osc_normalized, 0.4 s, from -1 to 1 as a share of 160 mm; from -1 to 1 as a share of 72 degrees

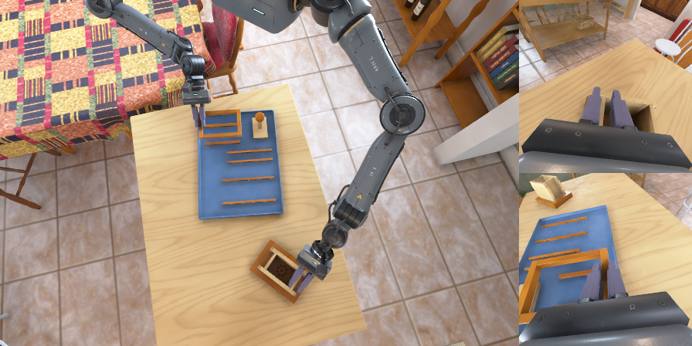R 363 -31 102, 66 49 -57, 60 -80 0, 13. L 662 561 133, 85 -5 -53, -6 -100 0, 20. Base. Camera 672 434 1079, -26 -16 -95, -53 85 0

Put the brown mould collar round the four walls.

[0.004, 0.002, 0.369, 0.000, 0.000, 0.000, 0.99, 0.000, -0.003, 0.123, 0.000, 0.000, 0.000, 0.57, 0.000, 0.000, 0.000]
